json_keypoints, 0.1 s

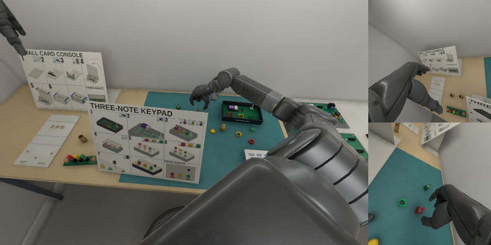R 455 -418 76, 0 0 -100, 88 47 0, 31, tips 15 15 124, 15 78 125, 7 44 74, -9 40 66, -21 39 60. L 603 59 467, 0 0 -100, -100 0 0, 96, tips 15 12 123, 21 -106 124, 4 -106 125, -13 -107 122, -28 -104 102. Base. Head -35 52. Camera 56 -46 644, 50 -35 -80, -57 -82 0
{"right": {"points": [454.8, -417.6, 195.7, 432.6, -429.7, 75.7, 477.3, -406.2, 75.7], "thumb": [14.8, 15.4, 124.4], "index": [14.8, 78.2, 125.4], "middle": [6.5, 43.7, 74.5], "ring": [-9.5, 40.1, 65.9], "little": [-21.5, 38.9, 59.7]}, "left": {"points": [602.1, 58.7, 587.1, 544.5, 59.1, 466.9, 660.5, 59.1, 467.3], "thumb": [15.1, 12.0, 123.1], "index": [21.1, -105.7, 124.2], "middle": [4.0, -106.2, 125.3], "ring": [-12.5, -106.9, 121.5], "little": [-28.1, -104.4, 102.2]}, "base": [0.0, 0.0, 0.000], "head": [-0.612, 0.912]}

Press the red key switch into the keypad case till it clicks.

{"right": {"points": [455.4, -415.9, 190.2, 434.0, -429.7, 70.2, 476.9, -402.5, 70.2], "thumb": [14.8, 15.6, 124.4], "index": [14.8, 78.4, 125.4], "middle": [6.6, 43.7, 74.6], "ring": [-9.5, 40.1, 66.0], "little": [-21.3, 39.5, 59.4]}, "left": {"points": [602.0, 58.7, 587.1, 544.4, 59.0, 467.0, 660.4, 59.0, 467.3]}, "base": [0.0, -0.1, 0.000]}
